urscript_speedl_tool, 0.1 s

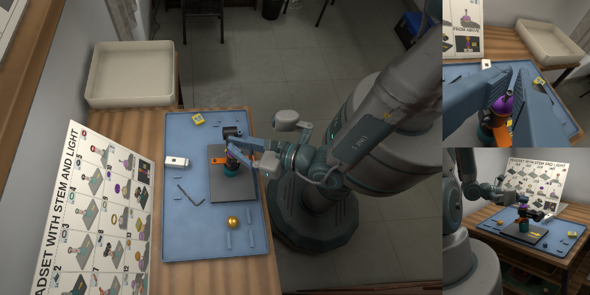R 51 615 351, -82 36 44, 45 -5 89, 7. Camera 801, 3 88 48, 100 -3 0

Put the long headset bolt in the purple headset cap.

speedl(in_tool([-0.010, -0.001, 0.004, 0.00, 0.00, 0.00]), a=5)
rq_move(238)
